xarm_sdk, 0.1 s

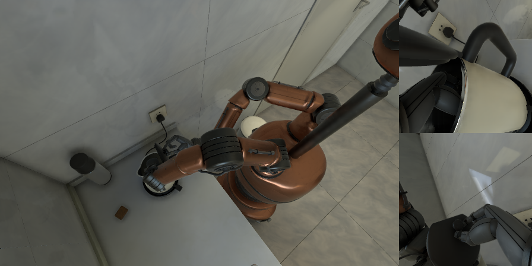R 303 466 282, -6 100 3, 88 3 48, 4, tips 12 28 105, 13 52 106, 6 37 61, -8 33 55. L 308 532 141, -5 8 -100, -96 28 7, 50, tips 12 5 105, 13 -80 106, 5 -36 62, -8 -34 55. Camera 8 573 1016, 34 -32 -89, -61 -79 5
right.set_servo_cartesian([302.9, 465.7, 282.4, 86.1, -61.1, -173.3])
right.set_gripper_position(38)
right.move_thumb(12.2, 28.0, 104.8)
right.move_index(13.0, 52.0, 105.8)
right.move_middle(5.7, 36.5, 61.4)
right.move_ring(-8.5, 33.5, 54.7)
left.set_servo_cartesian([307.8, 531.8, 140.6, 175.9, 3.6, -106.7])
left.set_gripper_position(533)
left.move_thumb(12.3, 5.1, 104.8)
left.move_index(12.6, -79.9, 106.5)
left.move_middle(5.4, -36.2, 62.1)
left.move_ring(-8.4, -34.1, 54.8)

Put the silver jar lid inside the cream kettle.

right.set_servo_cartesian([302.7, 465.6, 282.7, 86.1, -61.1, -173.3])
right.set_gripper_position(27)
right.move_thumb(12.5, 28.7, 104.7)
right.move_index(13.0, 51.5, 105.7)
right.move_middle(5.6, 36.5, 61.5)
right.move_ring(-8.5, 33.4, 54.8)
left.set_servo_cartesian([307.8, 532.6, 154.4, 175.9, 3.6, -106.7])
left.set_gripper_position(476)
left.move_thumb(12.3, 0.7, 104.7)
left.move_index(12.6, -80.6, 105.4)
left.move_middle(5.4, -36.3, 61.9)
left.move_ring(-8.4, -34.1, 55.0)
